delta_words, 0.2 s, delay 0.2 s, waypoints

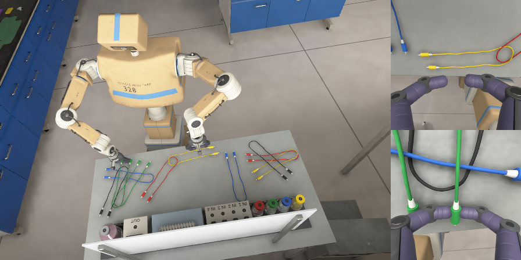R -573 1316 669, 1 99 14, -100 0 6, 6, tips 0 -12 127, 0 11 128. L -87 1140 647, -3 99 13, -98 0 -19, 21, tips 0 19 130, 0 -19 131. Base. Camera 1312, -7 83 56, 100 9 0

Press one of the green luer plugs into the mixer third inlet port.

R up 70 cw 1 close 6t500511494i500480489 L right 1 tipaway 0 open 1t500500500i500500500 B500500500
